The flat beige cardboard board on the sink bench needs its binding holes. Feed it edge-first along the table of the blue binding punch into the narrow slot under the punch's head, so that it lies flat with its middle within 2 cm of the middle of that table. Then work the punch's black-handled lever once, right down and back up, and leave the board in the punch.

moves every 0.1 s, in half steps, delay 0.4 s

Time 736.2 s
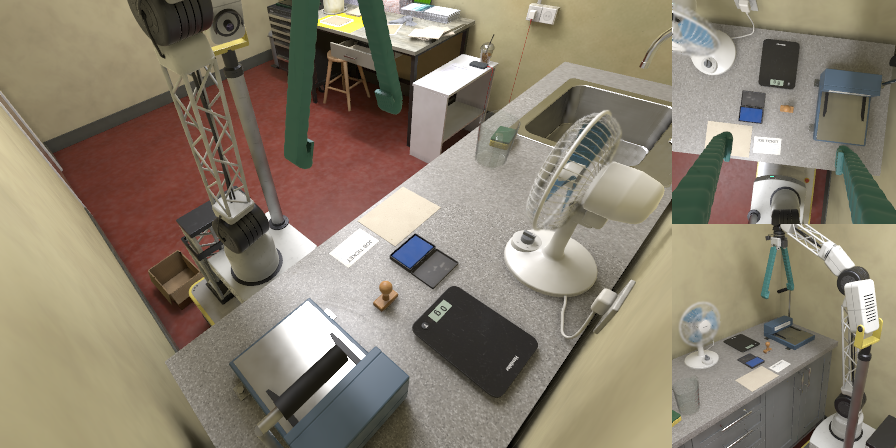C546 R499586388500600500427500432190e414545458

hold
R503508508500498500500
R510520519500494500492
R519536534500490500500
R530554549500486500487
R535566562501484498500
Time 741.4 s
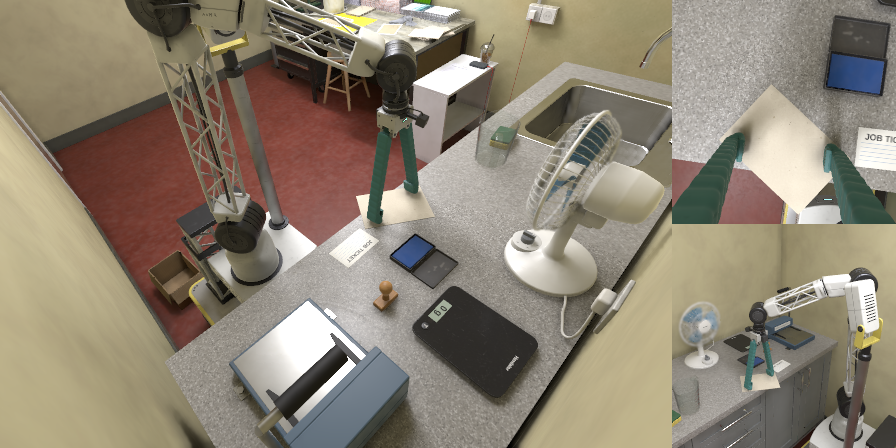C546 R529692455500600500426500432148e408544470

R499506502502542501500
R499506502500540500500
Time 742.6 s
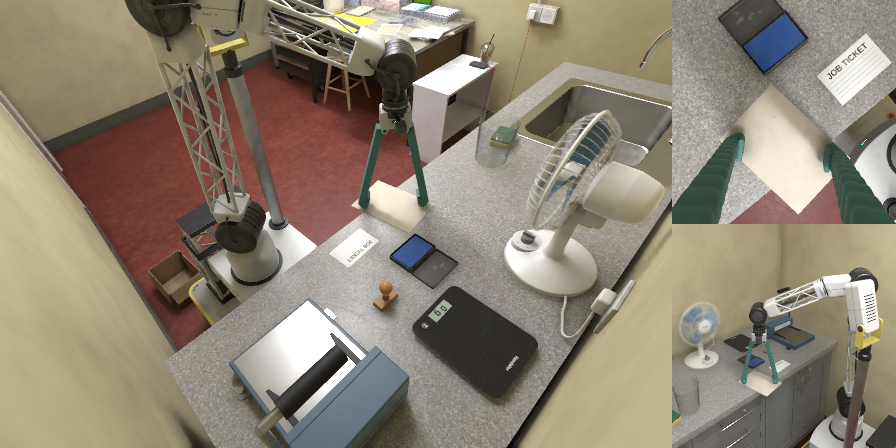C546 R528692457500600500400500509148e408544470

R485488516500470500508
R482498517500464500500
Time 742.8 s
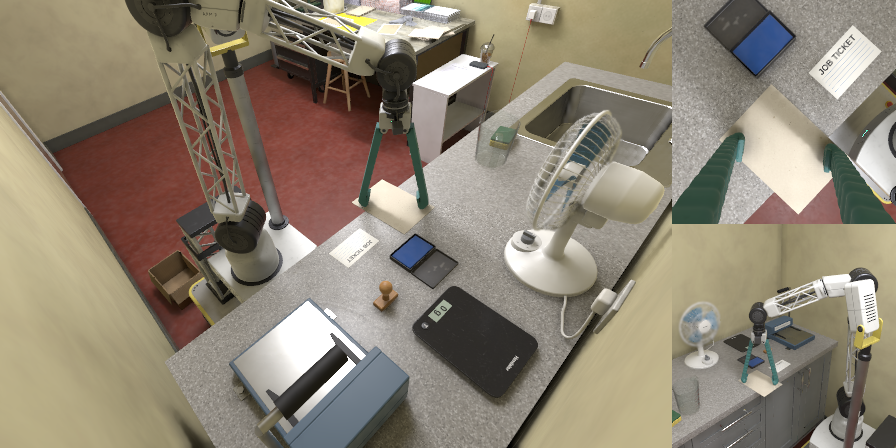C546 R528692457500600500402500518148e408544470

R482498518502464501511
R484500519502462501500
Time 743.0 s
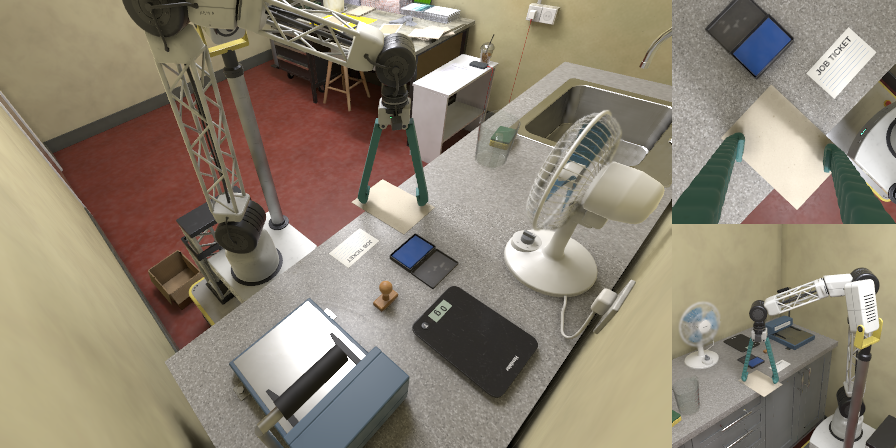C546 R528688457500600500401500515148e406544471

R484500519500462500504
R482500518500464500500
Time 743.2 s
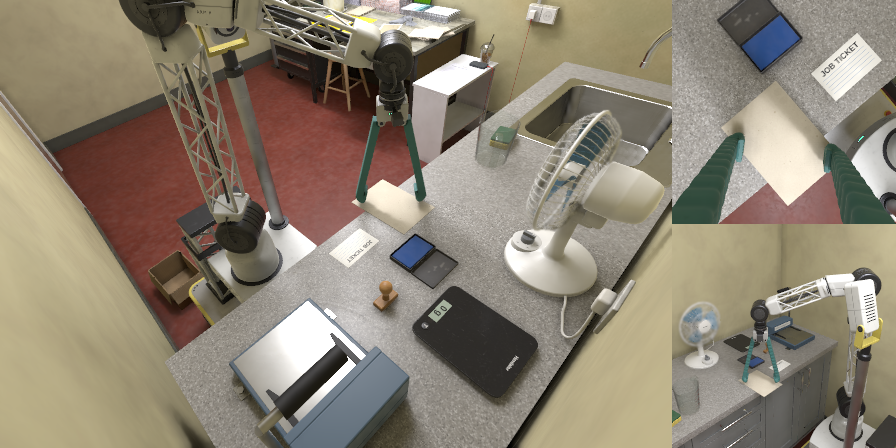C546 R526687459500600499400500503151e404544471

R482500518502464501504
R482500517502462501500
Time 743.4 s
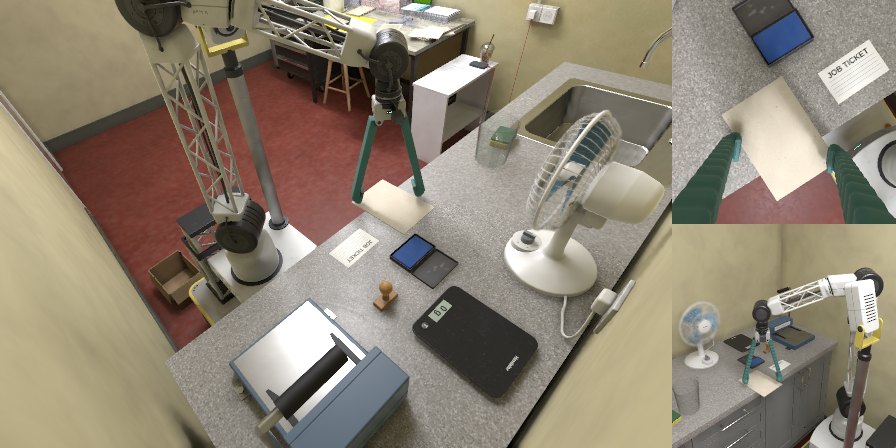C546 R524687461500600500401500486160e401544471

R482500517502462501503
R484500519500464500500
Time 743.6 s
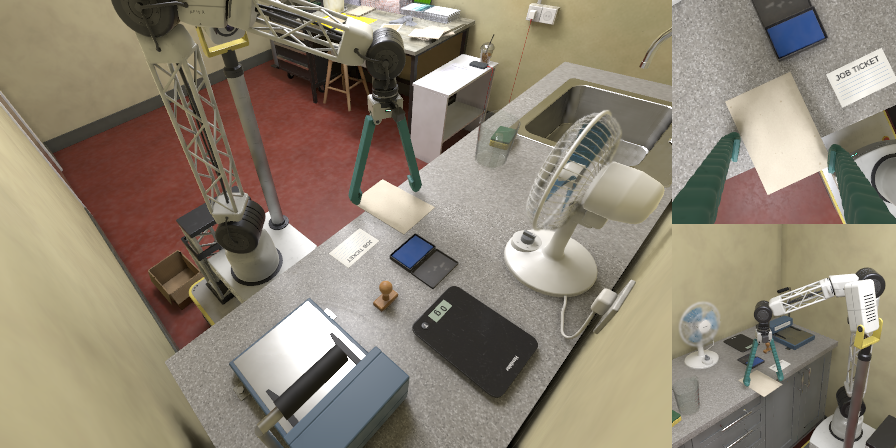C546 R522687463501600499403500476164e400544471

R484500519500464500503
R484500517501468503500
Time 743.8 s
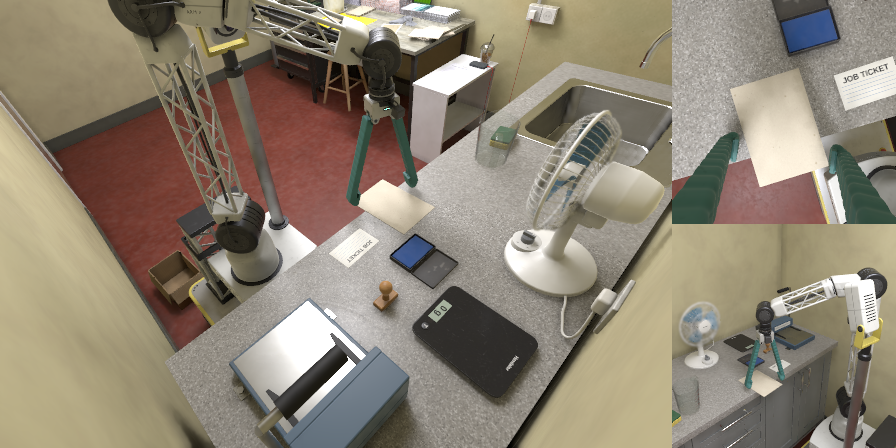C546 R520687465500600500409500459168e397544472

R487502512501474503500
R493502508502484501500
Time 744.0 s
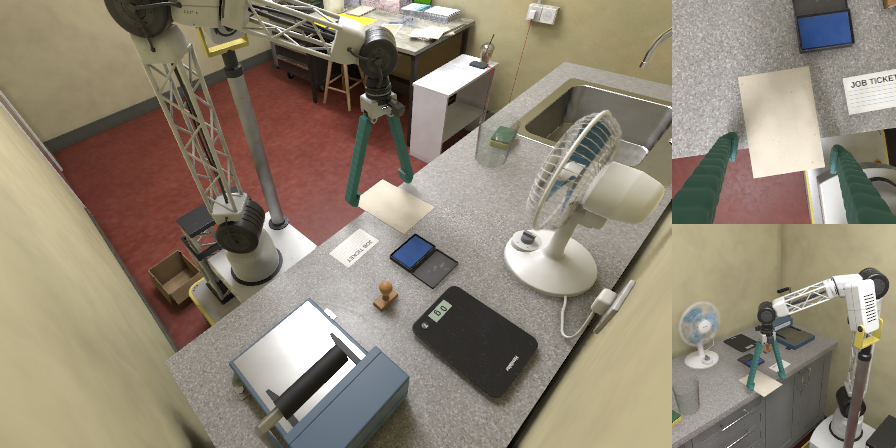C546 R519687467500600500413500450171e396544472

hold
hold
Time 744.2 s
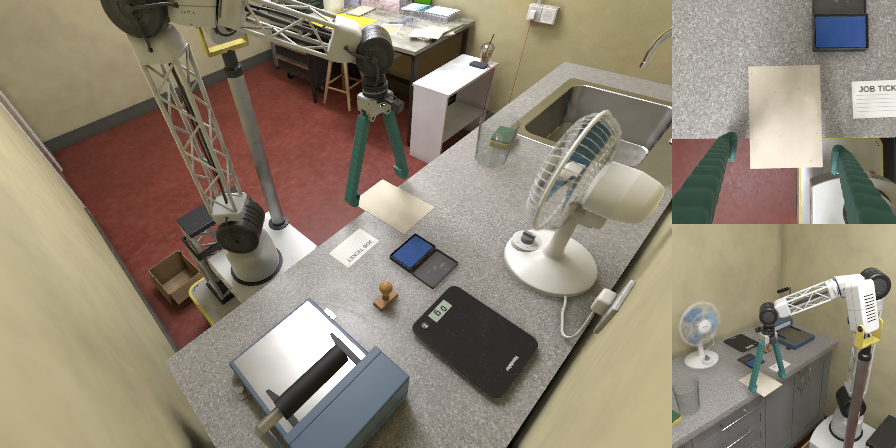C546 R517687469500600500422500437174e393544472

R500502500500500500497
R498516499
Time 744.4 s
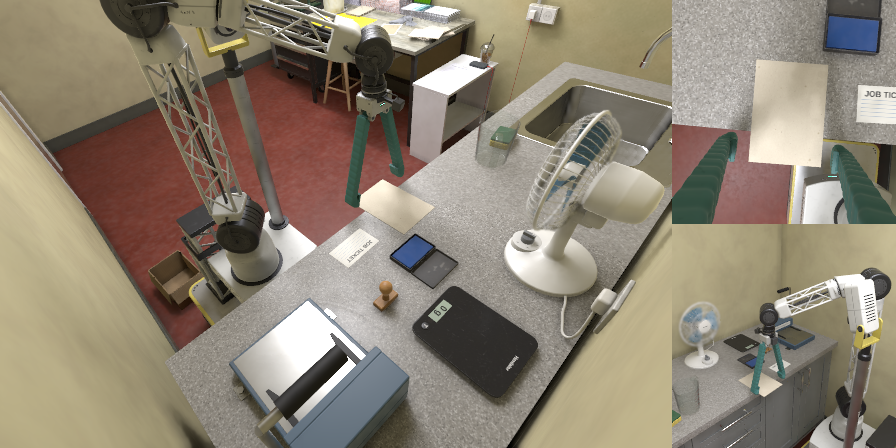C546 R516687470500600500427500432174e393544472

R496530498500498500496
R496538498
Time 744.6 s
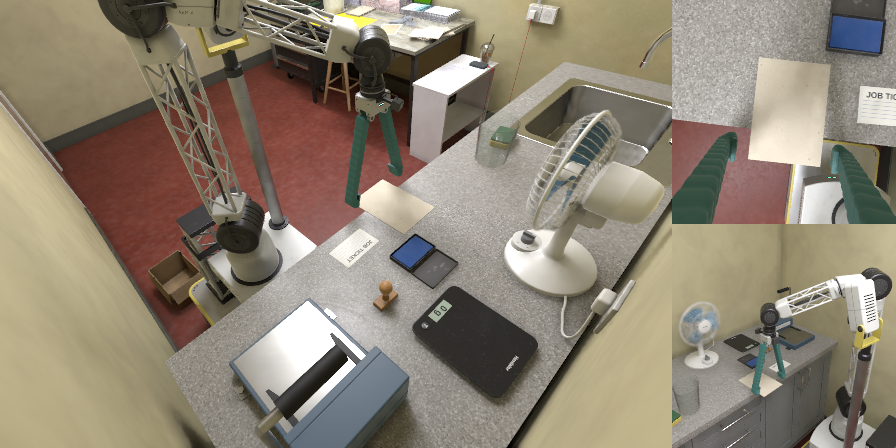C546 R516688470500600500427500432174e393544472

R496538498500498500500
R498524499
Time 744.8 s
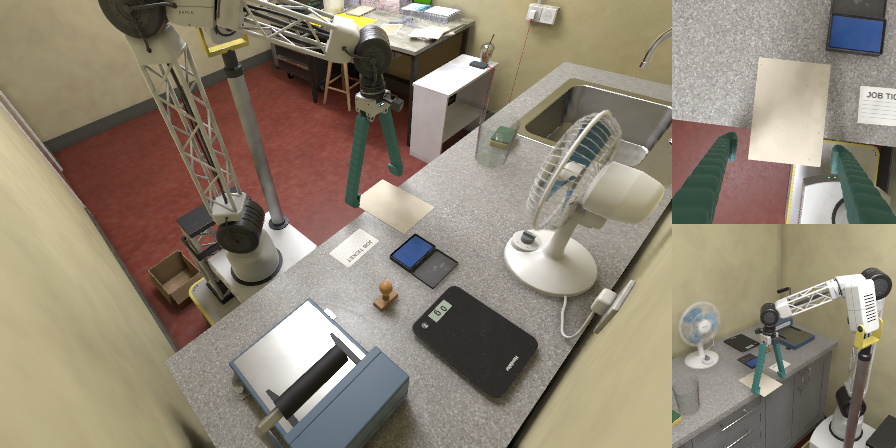C546 R516688470500600500427500432174e393544472

hold
hold
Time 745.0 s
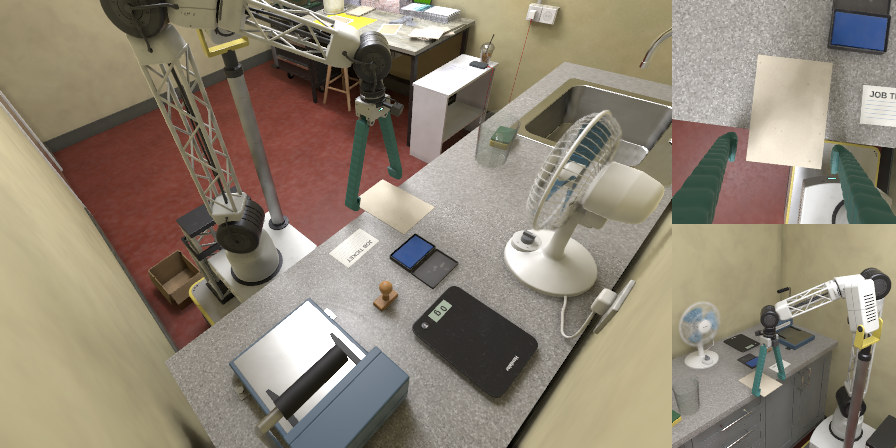C546 R515692470500600500428500431173e394544472

R500500500500500500474
hold
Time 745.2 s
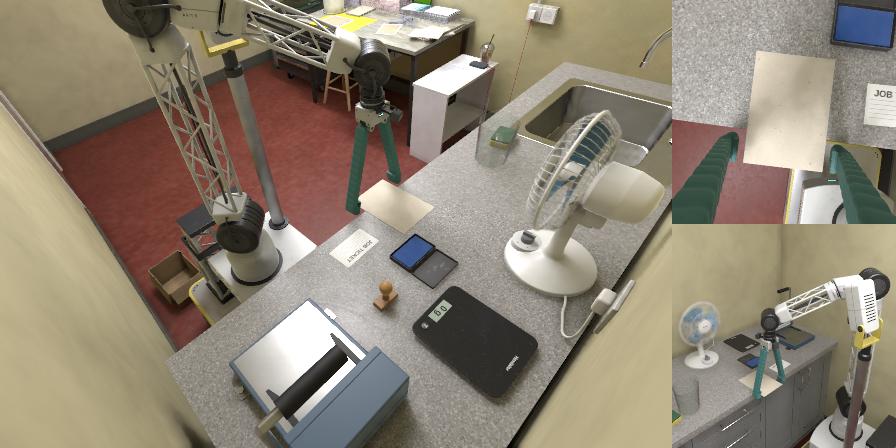C546 R515696470500600500428500431170e395544472

hold
hold
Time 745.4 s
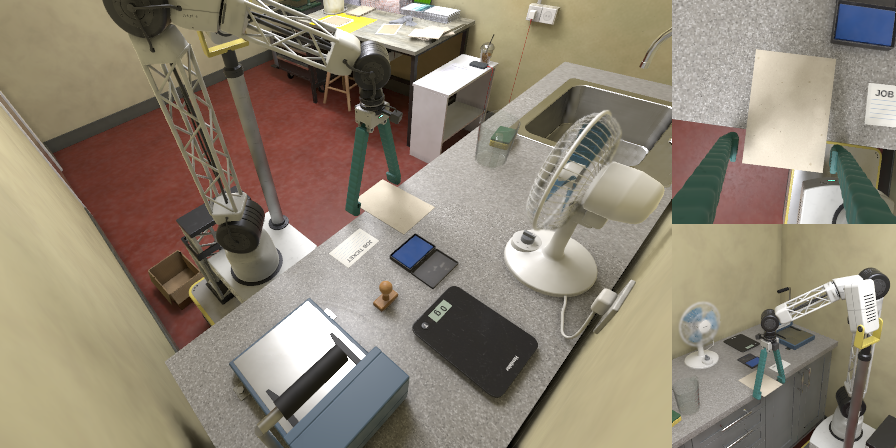C546 R515696470500600500428500431170e395544472

hold
hold
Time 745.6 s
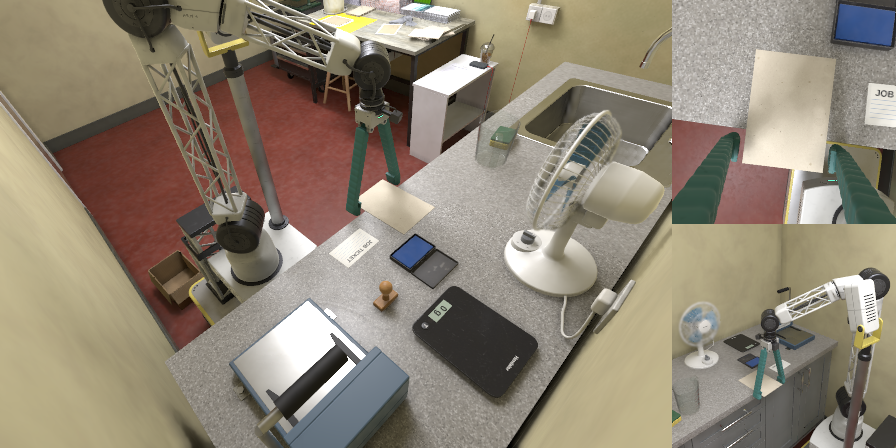C546 R515696470500600500428500431161e395544472

hold
hold
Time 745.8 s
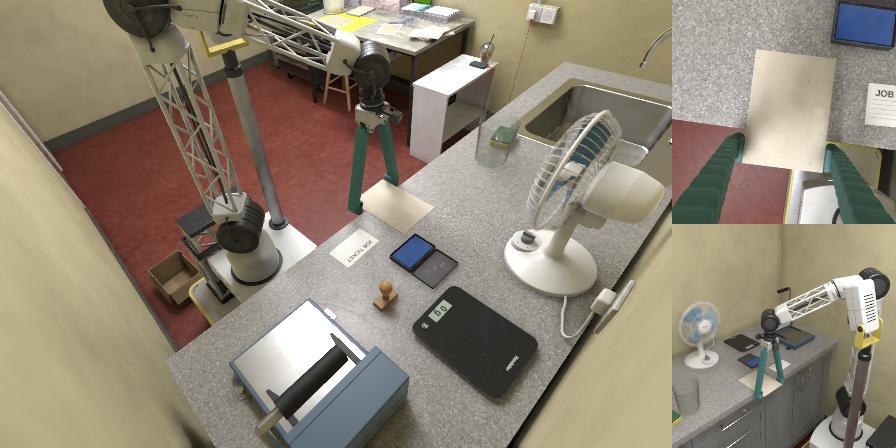C546 R515696470500600500428500431147e395544472

R493482495
R487462488
R480438479
R472428469
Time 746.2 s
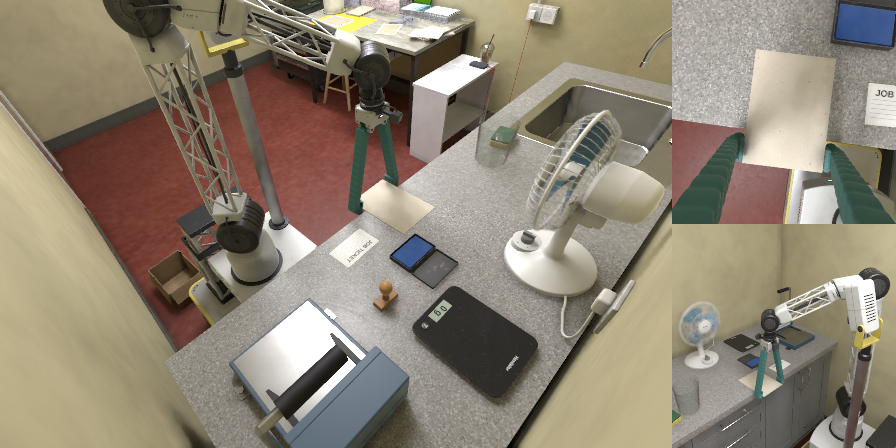C546 R515696470500600500428500431147e395544472

R455434452
R440452435
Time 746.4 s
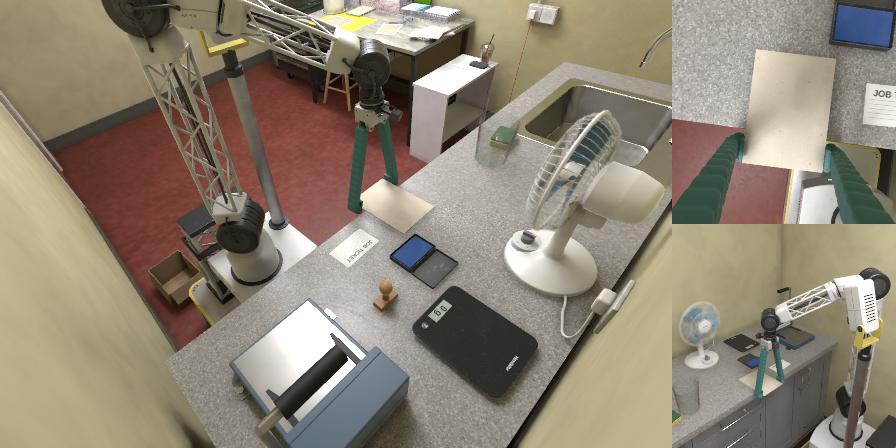C546 R514693469500600500428500431147e394544472

R431474425
R426492422
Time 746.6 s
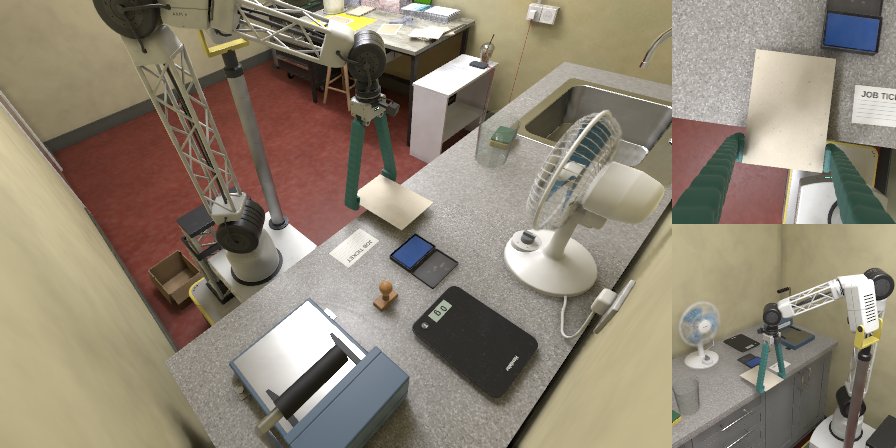C546 R512687467501600501428501431147e390544472

R424500422
R426502422
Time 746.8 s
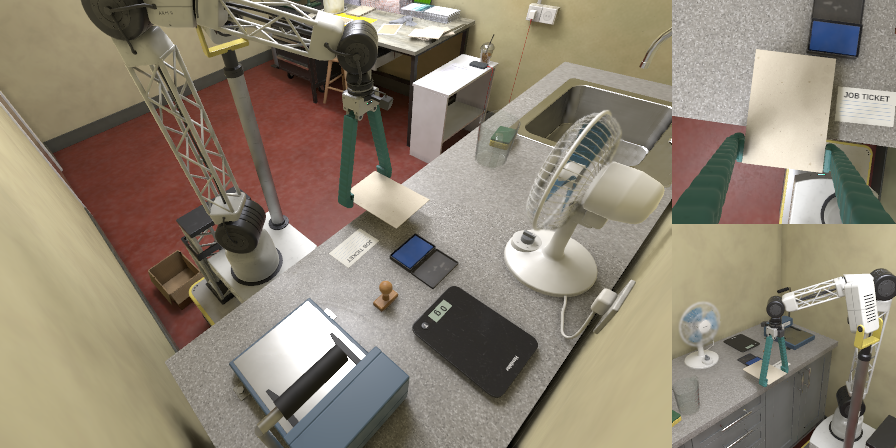C546 R505679459501600502428502431147e380545474

R431502427
R433504430
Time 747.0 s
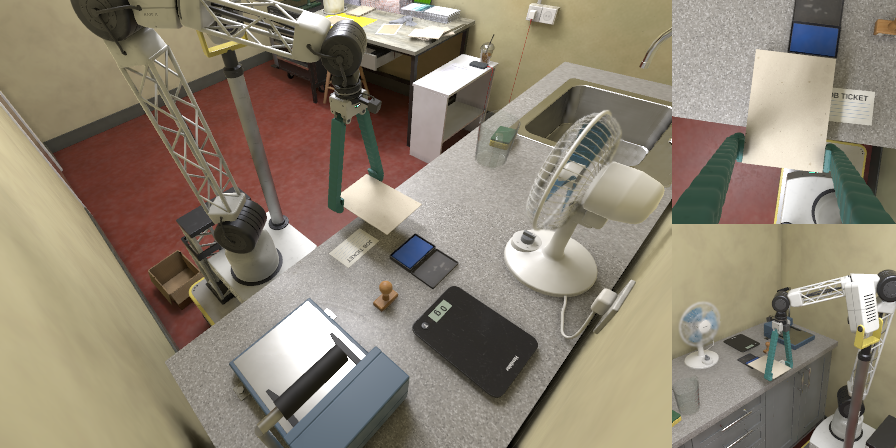C546 R499678453502600503428503431147e376545475

R435504431
R436502433494502504500
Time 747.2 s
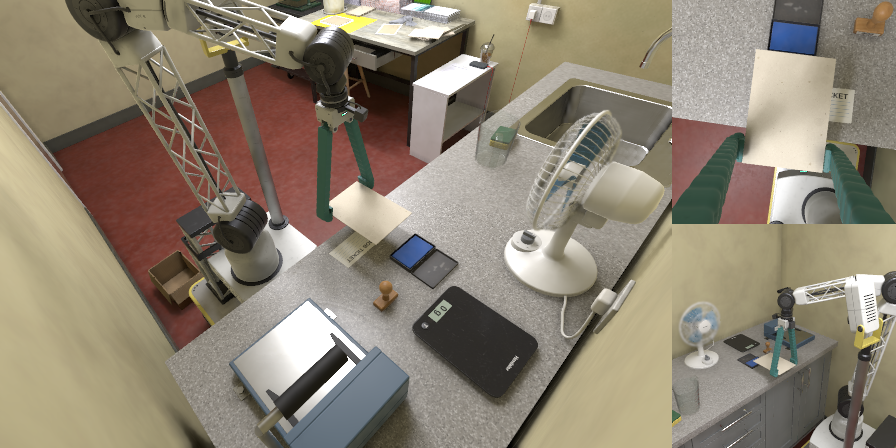C546 R491678445502600503428503431147e371546479

R438502434
R439502437
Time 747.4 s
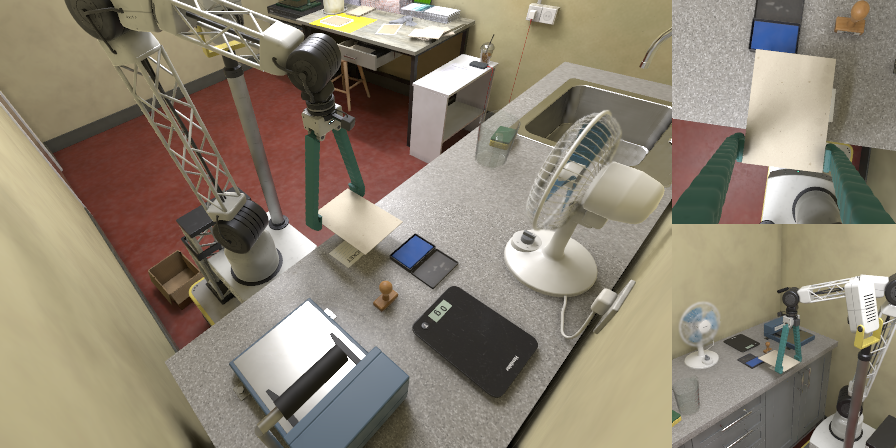C546 R484678438502600503428503431147e367547484

R441502437
R440502439
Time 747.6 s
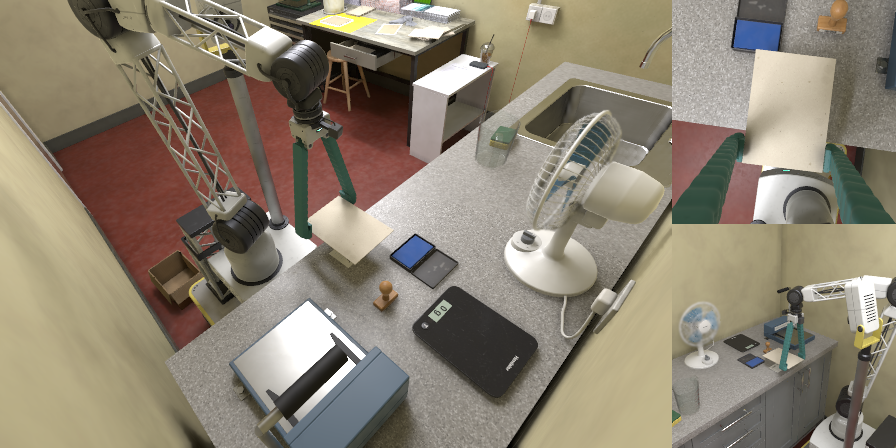C546 R478678431502600503428503431147e366547488

R440504439
R440504439
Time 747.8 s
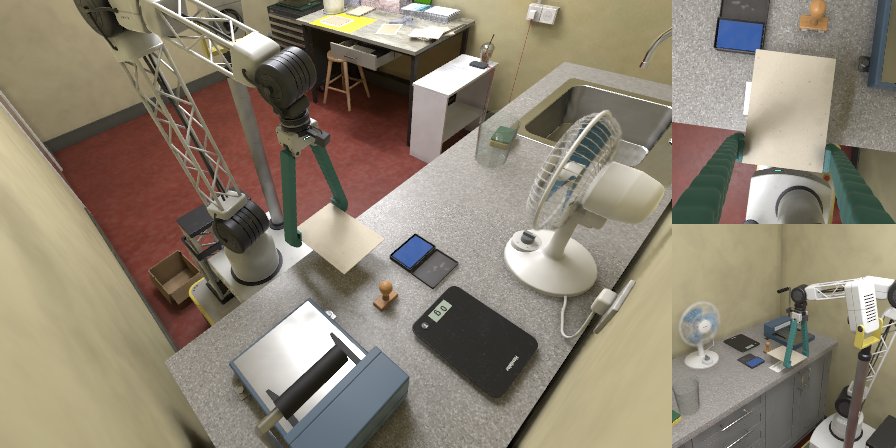C546 R471678424502600503427503431147e365548492

R443502438
R443502438
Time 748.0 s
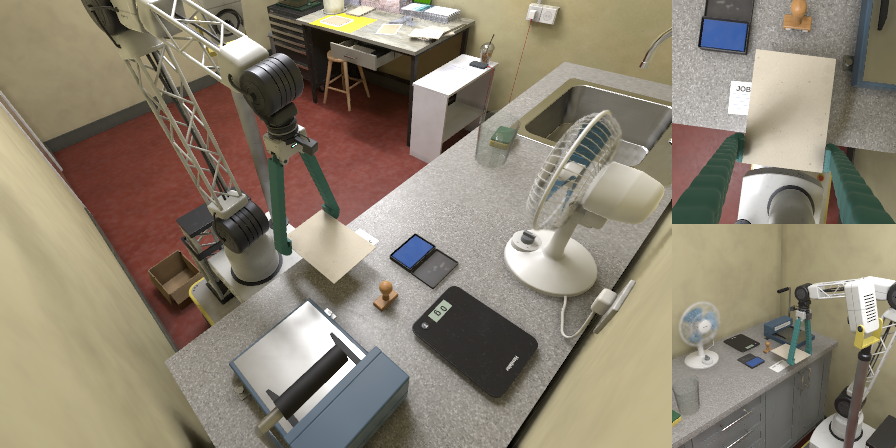C546 R465678418502600502427503431147e367548496

R441502437
R440502439
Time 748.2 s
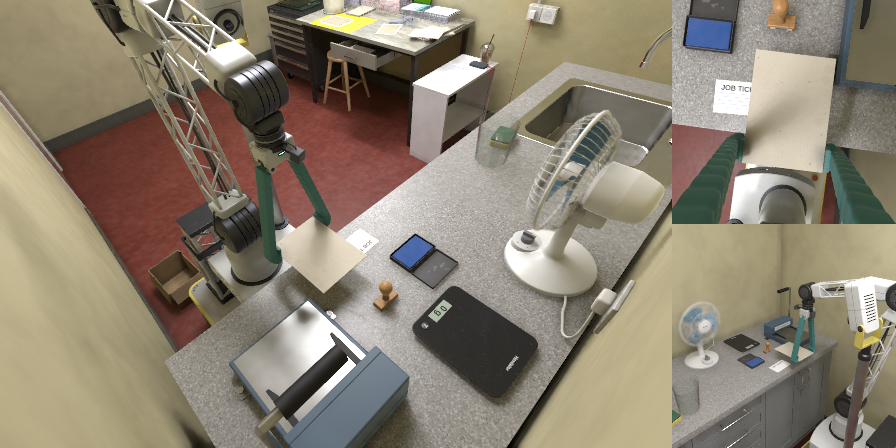C546 R459679412502600502427503431147e369548500

R439502437
R438504434
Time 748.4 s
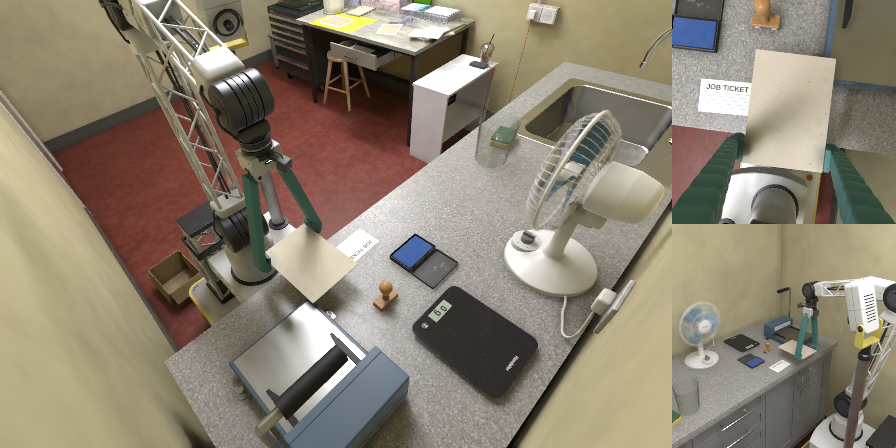C546 R453679405502600502427503431147e372548502

R436504433
R435502431
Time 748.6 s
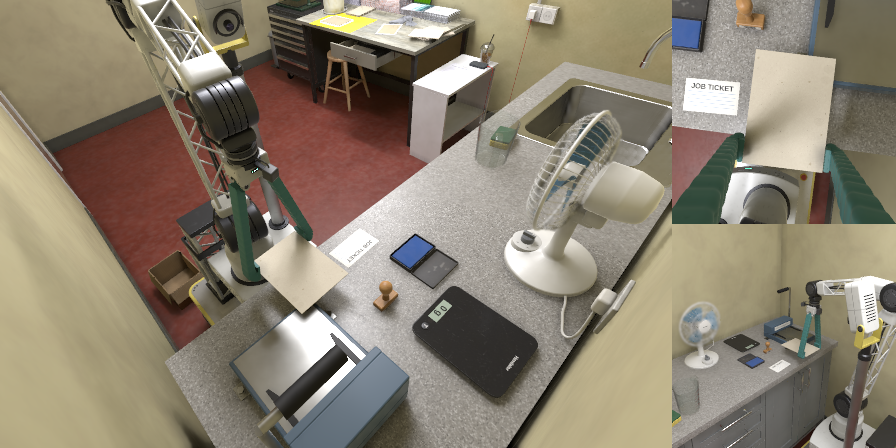C546 R446679397502600502427503431147e378548503

R438502434
R449502445
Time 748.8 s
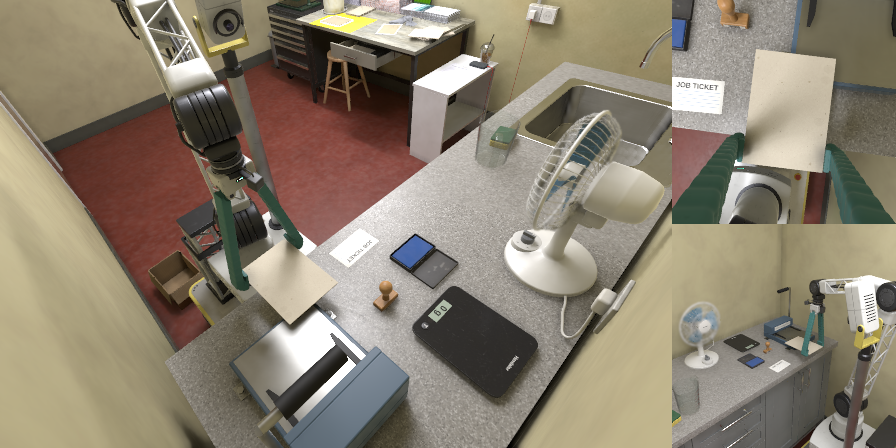C546 R439679391502600502427503431147e382547502

R466502462
R482502480496502505500
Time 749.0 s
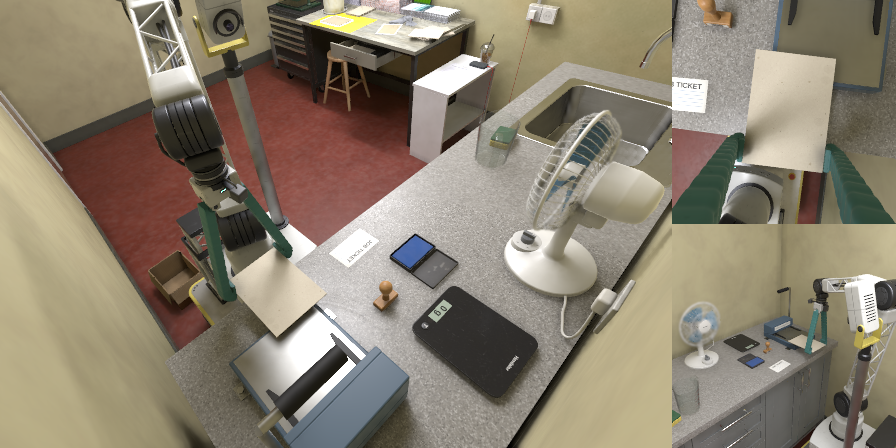C546 R434679385502600502427503431147e385547501

hold
hold
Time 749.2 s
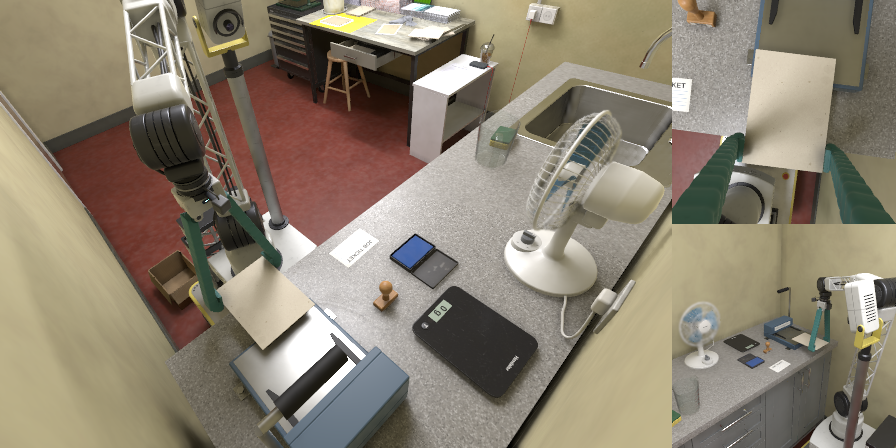C546 R428679379502600502427503431147e389546498

R516508487
R529518471
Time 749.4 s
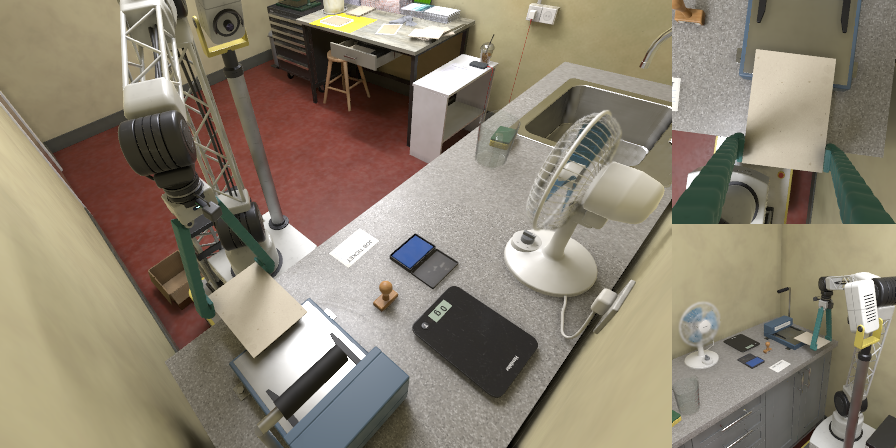C546 R425679375500600501427501432147e390546496

R537526461
R540522460
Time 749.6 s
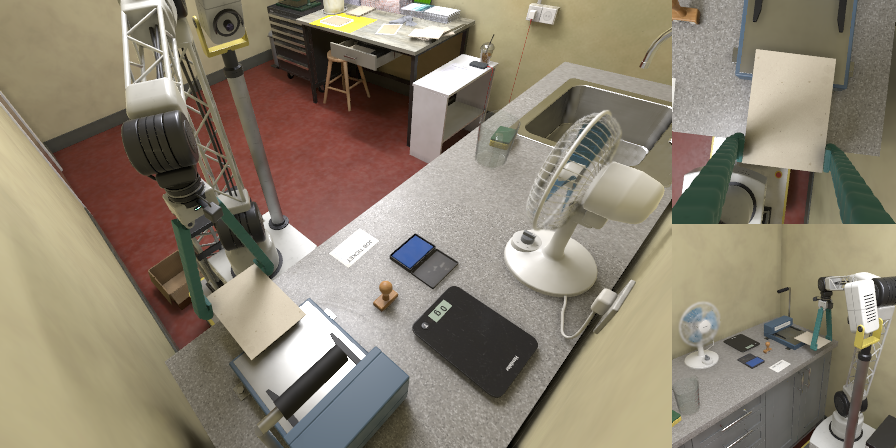C546 R424679375500600500427500432147e390546496

R538516459
R537510461
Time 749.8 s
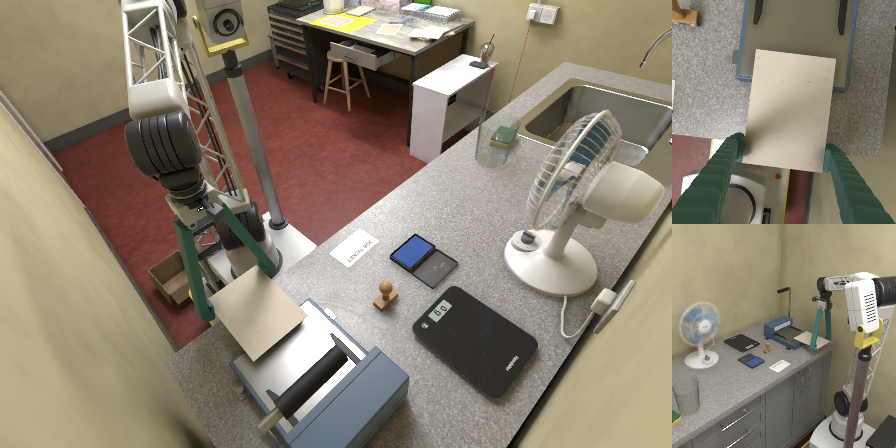C546 R427681373499600500427499432147e391545492

R537504461
R535500462
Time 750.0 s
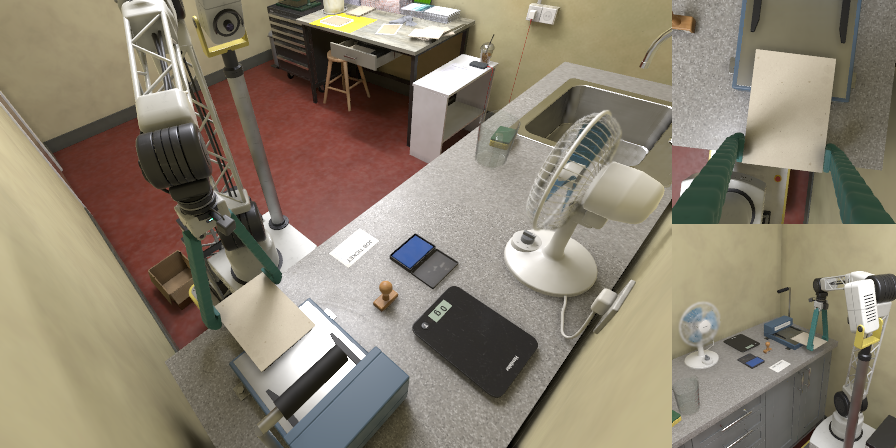C546 R431683369499600501427499432147e392545488

R534500464
R531500467499500497514
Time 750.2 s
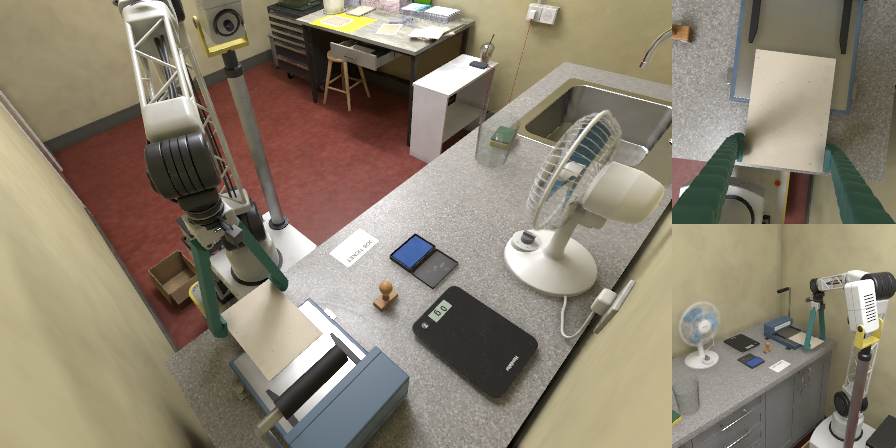C546 R435685365499600501427500432147e393544482

R519500480
hold
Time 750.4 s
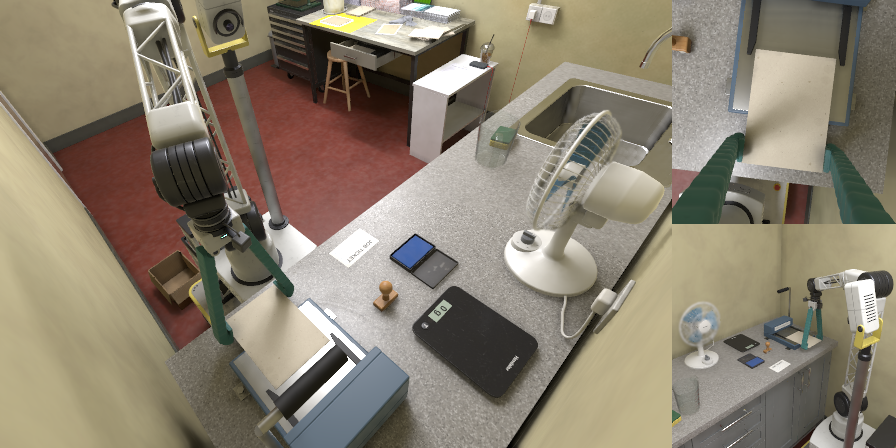C546 R438685361499600500427500432147e395544477

hold
hold
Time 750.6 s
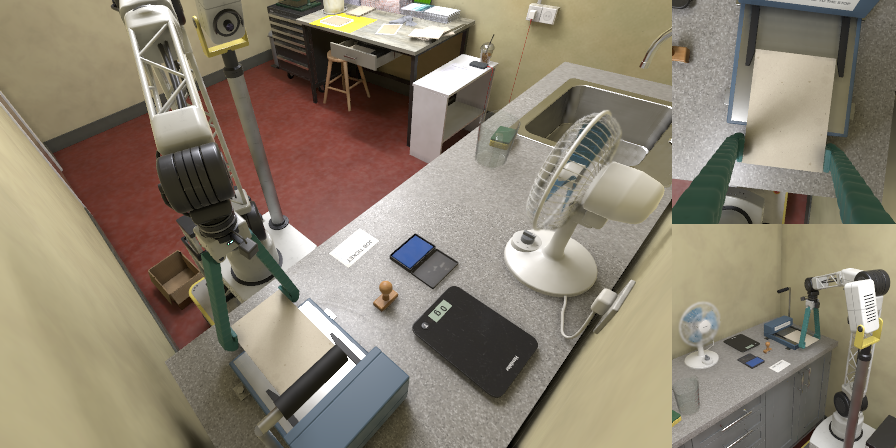C546 R442685357499600500427500432147e397544473

hold
R500496500500500500460
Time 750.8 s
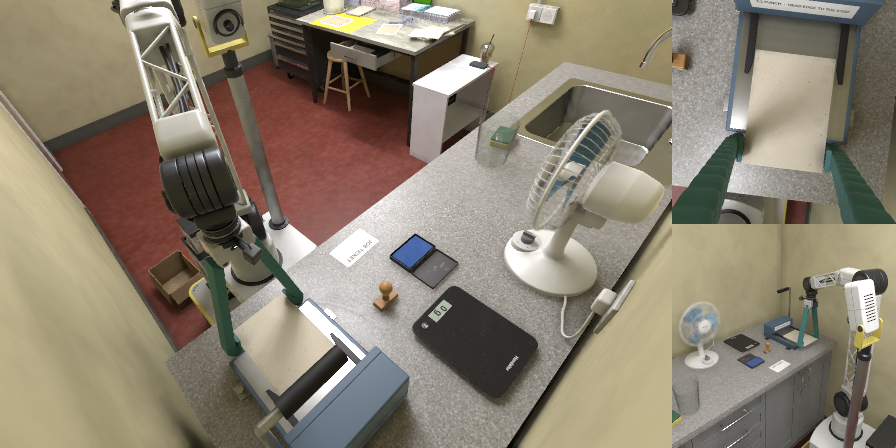C546 R443685356500600501427500432153e398544470

R500480500500500500460
R501464498500500500460
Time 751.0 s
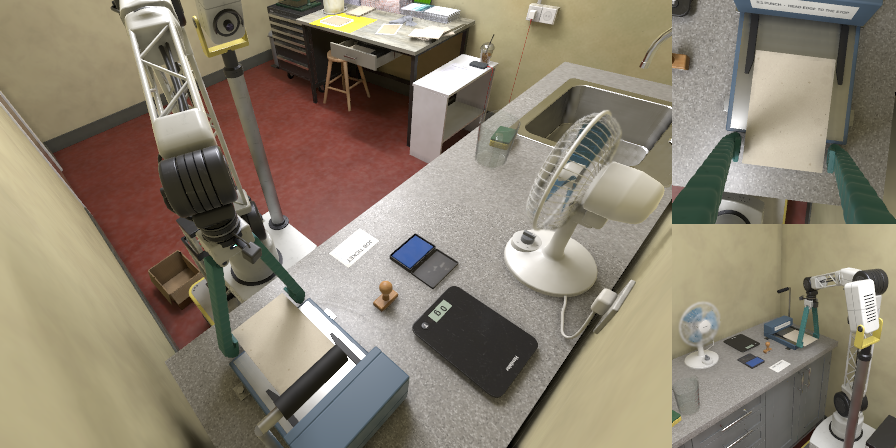C546 R443685356500600500427500432161e398544470

R508464490500500500460
R516476483500500500460
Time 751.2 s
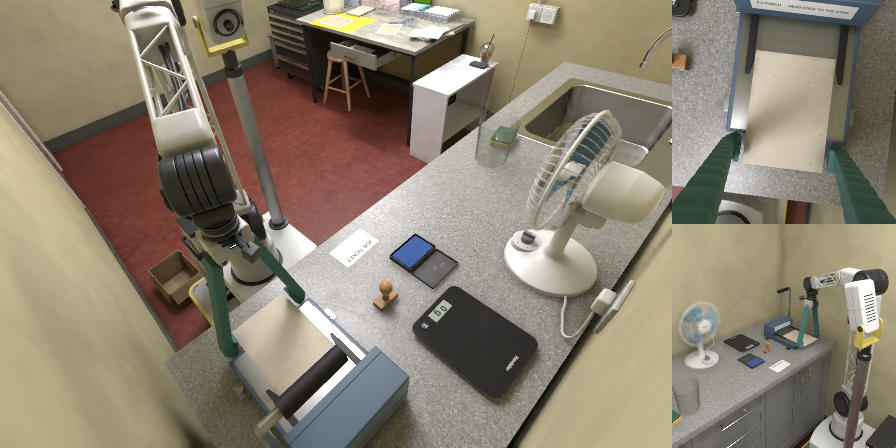C546 R443685356500600500427500432161e398544471

R522488477500500500460
R522498477
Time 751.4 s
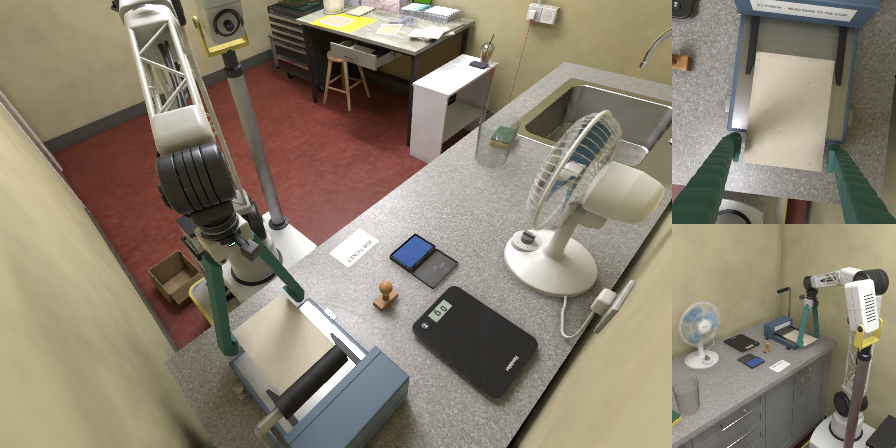C546 R443681355500600500427500432153e397544471

R524504473
R522506477
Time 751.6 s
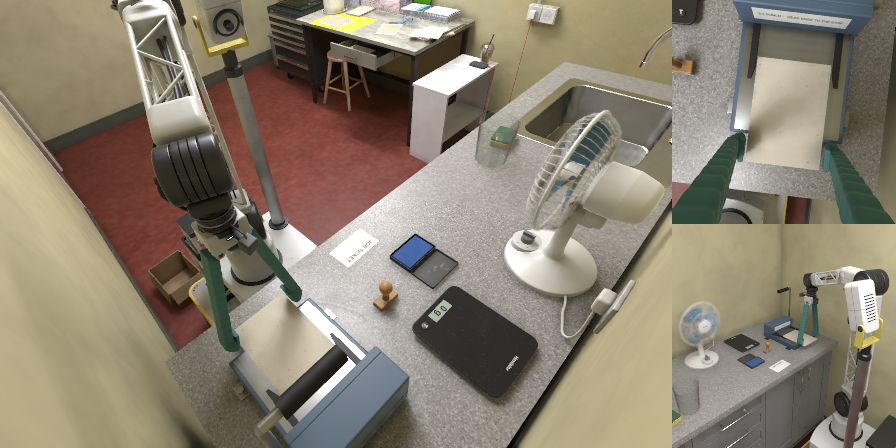C546 R445679354500600500427500432140e397544471

R515512484
R508518490
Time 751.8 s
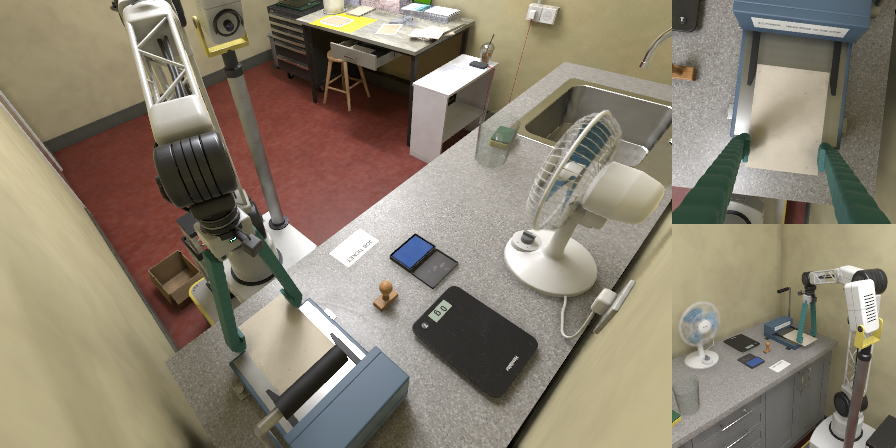C546 R447678352500600500427500432122e398544469

R515514484
R526506472
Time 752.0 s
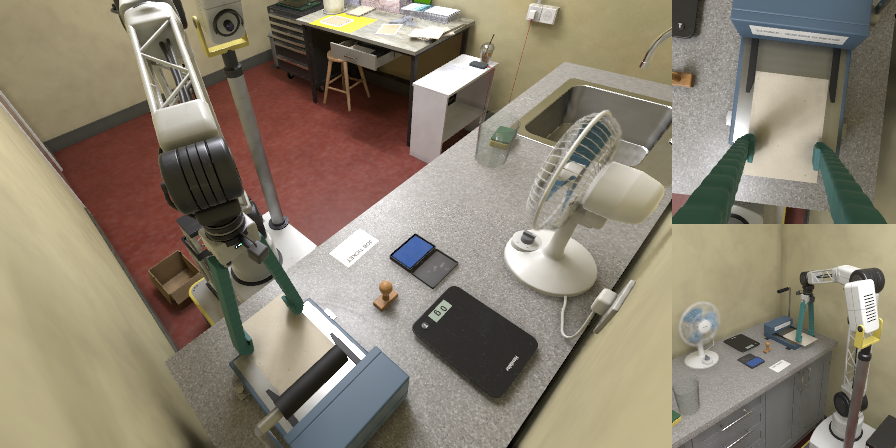C546 R450678349500600500427500432105e401544464

R535506462
R535506460
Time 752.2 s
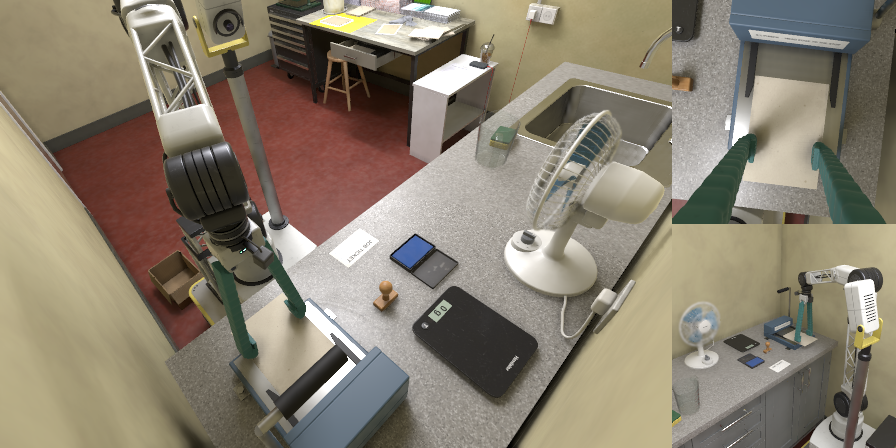C546 R451680348500600500427500432105e401544462

R535506462
R534506464
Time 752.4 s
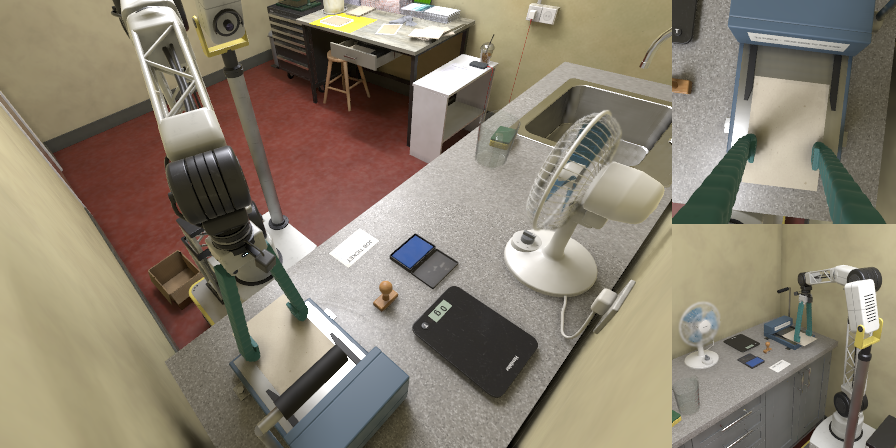C546 R452680346500600500427500432105e402544461

R530506469
R522506477
